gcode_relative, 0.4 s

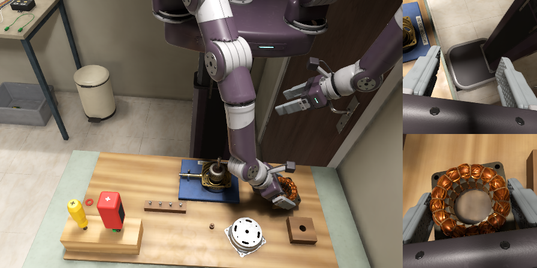R 398 175 57, -15 70 -70, 98 20 0, 91. L 226 151 267, -31 -62 -71, -90 44 1, 72. Base. Camera 867 -122 800, -68 4 -73, -2 100 7

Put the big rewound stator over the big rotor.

T1 G91 G1 X0.0 Y-0.4 Z17.2 A0.0 B0.0 C0.0 S80.8
T2 G91 G1 X-0.6 Y-0.2 Z0.2
